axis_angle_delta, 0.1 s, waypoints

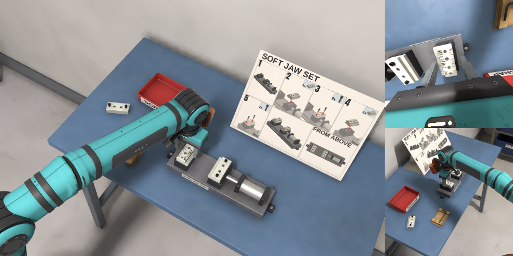R 722 -180 98, 0 0 -100, -6 100 0, 55. Camera 124 -525 1240, 49 27 -83, 55 -83 5

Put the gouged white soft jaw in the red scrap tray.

position: 0.0 0.0 -0.3; rotation: -0.05 0.63 0.77 0.5
